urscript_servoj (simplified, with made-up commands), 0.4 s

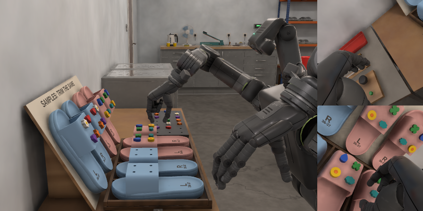R joints 143 44 -101 120 82 -82 80, 510 -139 126, 0 0 -100, 100 -6 0, 16, tips 15 26 124, 15 69 126, 6 44 74, -10 40 66, -21 39 59. L joints 136 96 -68 123 99 -102 27, 358 419 185, 0 0 -100, -100 0 0, 96, tips 15 12 123, 21 -106 124, 4 -106 125, -13 -107 122, -28 -104 102. Torso joints 106. Base. Camera 530 909 432, -2 -97 -24, -100 2 0
right: servoj([2.4893, 0.7615, -1.7605, 2.0880, 1.4397, -1.4331, 1.3915])
right: rq_move(213)
right: set_thumb([0.015, 0.026, 0.124])
right: set_index([0.015, 0.069, 0.126])
right: set_middle([0.006, 0.044, 0.074])
right: set_ring([-0.010, 0.040, 0.066])
right: set_little([-0.021, 0.039, 0.059])
left: servoj([2.3797, 1.6825, -1.1801, 2.1391, 1.7235, -1.7746, 0.4765])
left: rq_move(0)
left: set_thumb([0.015, 0.012, 0.123])
left: set_index([0.021, -0.106, 0.124])
left: set_middle([0.004, -0.106, 0.125])
left: set_ring([-0.013, -0.107, 0.122])
left: set_little([-0.028, -0.104, 0.102])
set_torso([0.106])
set_base([0.000, 0.000, 0.0000])

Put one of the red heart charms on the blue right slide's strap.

right: servoj([2.5373, 1.0361, -1.8113, 2.1166, 1.4209, -1.4691, 1.2385])
right: set_index([0.014, 0.069, 0.126])
left: servoj([2.3780, 1.6840, -1.1822, 2.1385, 1.7223, -1.7724, 0.4743])
